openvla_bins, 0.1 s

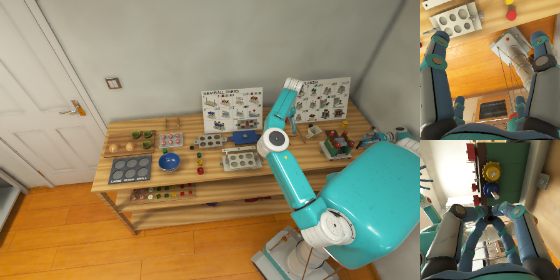R 949 15 1394, -96 24 12, 24 97 6, 13, tips 0 -13 121, 13 0 122, 0 13 122, -13 0 122. L 353 -82 1098, 4 65 76, 82 -46 35, 126, tips 0 73 123, 73 0 123, 0 -73 123, -73 0 123. Base. Camera 1211, -4 -65 -76

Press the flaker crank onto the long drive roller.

128 128 129 128 128 128 0 128 128 128 128 128 128 128 128 128 128 128 128 128 128 128 128 128 128 255 128 128 128 128 128 128 128 128 128 128 128 128 128 128 128
